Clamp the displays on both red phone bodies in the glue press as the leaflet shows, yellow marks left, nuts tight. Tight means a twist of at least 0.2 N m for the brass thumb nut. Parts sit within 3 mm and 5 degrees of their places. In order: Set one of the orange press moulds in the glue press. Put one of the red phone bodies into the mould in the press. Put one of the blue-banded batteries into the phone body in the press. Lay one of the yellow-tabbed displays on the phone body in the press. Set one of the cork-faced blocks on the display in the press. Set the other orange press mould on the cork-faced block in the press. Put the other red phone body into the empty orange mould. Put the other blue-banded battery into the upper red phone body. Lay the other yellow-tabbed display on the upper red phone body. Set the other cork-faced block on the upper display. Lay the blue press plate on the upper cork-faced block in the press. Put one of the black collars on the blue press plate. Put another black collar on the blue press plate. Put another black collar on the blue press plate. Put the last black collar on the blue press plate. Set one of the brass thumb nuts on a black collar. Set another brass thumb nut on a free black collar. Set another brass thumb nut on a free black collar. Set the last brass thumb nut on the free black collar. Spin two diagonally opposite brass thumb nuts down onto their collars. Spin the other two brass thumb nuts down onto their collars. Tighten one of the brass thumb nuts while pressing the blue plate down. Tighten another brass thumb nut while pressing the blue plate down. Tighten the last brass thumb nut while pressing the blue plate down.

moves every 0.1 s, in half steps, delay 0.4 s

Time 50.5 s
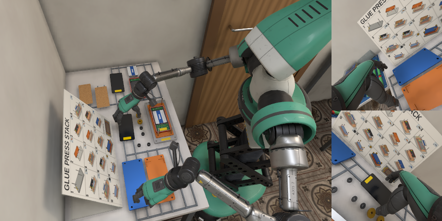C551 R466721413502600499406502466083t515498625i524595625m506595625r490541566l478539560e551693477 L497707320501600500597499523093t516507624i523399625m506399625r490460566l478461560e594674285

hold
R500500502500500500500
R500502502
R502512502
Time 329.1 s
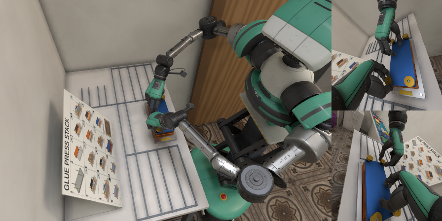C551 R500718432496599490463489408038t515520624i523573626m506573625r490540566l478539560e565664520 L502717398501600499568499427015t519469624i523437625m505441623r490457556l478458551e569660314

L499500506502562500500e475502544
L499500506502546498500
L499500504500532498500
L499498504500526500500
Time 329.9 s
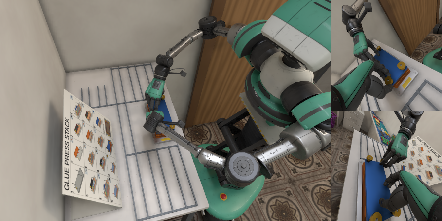C551 R499718432497599490463490408037t515521625i523573626m506573625r490540566l478539560e565664520 L502717398501600500490500401015t515468624i524436625m506440623r490457556l478458551e563662325

L499500504500556500500
L501498504500546498500
L501498504500532498500
L502500502500526500500
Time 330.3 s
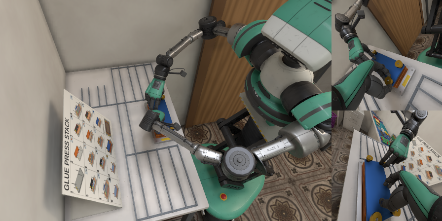C551 R499718432497599490463490408037t515521625i523573626m506573625r490540566l478539560e565664520 L502717398501600500475500403015t514468623i524436625m506440623r490457556l478458551e561662330

L502500502500524500500
L502498502500524500500
L502498502500522500500
hold
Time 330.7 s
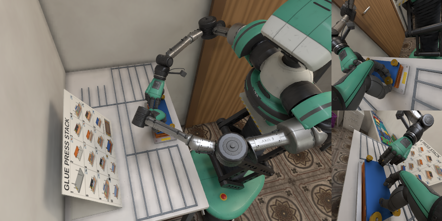C551 R499718432497599490463490408037t516521625i523573626m506573625r490540566l478539560e565664520 L502717398501600500447501415015t514468623i524436625m506440623r490457556l478458551e558660341

R502518498
hold
hold
L500500500t499474490m500508497
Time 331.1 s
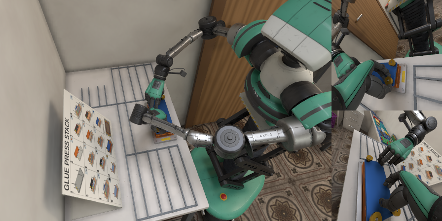C551 R499718432497599490463490408037t516521625i523573626m506573625r490540566l478539560e565664520 L502717399501600501435501424015t514468623i524436625m506440623r490457556l478458551e557659347

Lt499488496i499507498m500504499
L498500500500496500500t500501500i500499500m501500500
L498500500500484500500t500501500m500499500
Rt500501500 L498502498500450500500t500501500i500498500m500498500e515510425
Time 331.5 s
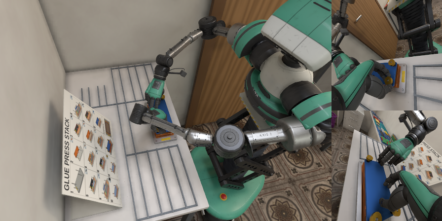C551 R499718432497599490463490408037t516521625i523573626m506573625r490540566l478539560e565664520 L502717399501600500434501425015t514468623i524436625m506439624r490457556l478458551e556659348

L498502498500412500500t499501500i500498500m500498500
L501500496500394498500t500503500i500497500m500496500
L500500498502390498500t500509500i499492500m500490500r500502504l501502502e544504392
L500500500502398500500t501508500i499494500m500489500r500501504l500501503
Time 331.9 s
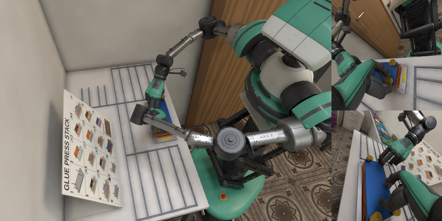C551 R500718432496599490463489408037t515521625i523573626m506573625r490540566l478539560e565664520 L502717399501600500438501422019t514470624i525435625m506438624r490457556l478458551e557660346

L500500502502406500500i499497500m501493501r500502507l501502506
L500500502502412500500m501498501r500500504l500501504
L500502502502414500500m500501501r500500504e513492476
L500500502500414500500r500500502l500500502
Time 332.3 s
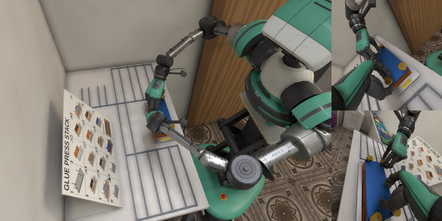C551 R500718432496599490463489408038t515521624i523573626m506573625r490540566l478539560e565664520 L502717398501600499512499401031t514476624i524429625m506431624r490458558l478459552e564662323

L498502502500408500500r500500502
L496500501500402500500
L496502501500396500500t500500501r500501501l500500502
L498502502500392500500r500501501e471522562
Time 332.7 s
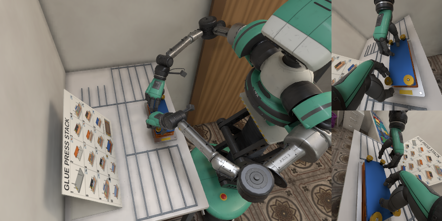C551 R500718432496599490463489408037t515521624i523573626m506573625r490540566l478539560e565664520 L503717398501600500569499428037t515479624i524428625m506426625r490459563l478461557e569659313

L498500502498390500500
L498502500498390500500r500500501l501500500
L498502500498420500500e480514571
L500502500498464500500
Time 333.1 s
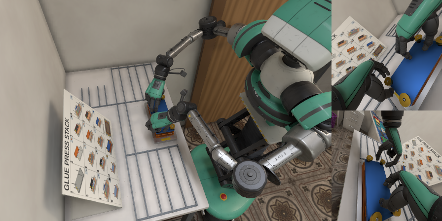C551 R500718432496599490463489408037t515521624i523573626m506573625r490540566l478539560e565664520 L503717398501600501600499492038t515480624i523428625m506427625r490459565l478461559e567662318

hold
L498502500498498498500
L498502500
hold
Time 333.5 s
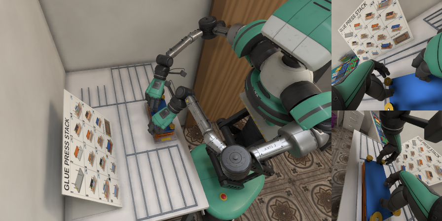C551 R499718432496599490463489408037t515521624i523573626m506573625r490540566l478539560e565664520 L502717398499600501584500554037t515480625i523428625m506427625r490460566l479461559e562667333

hold
hold
hold
L496502497
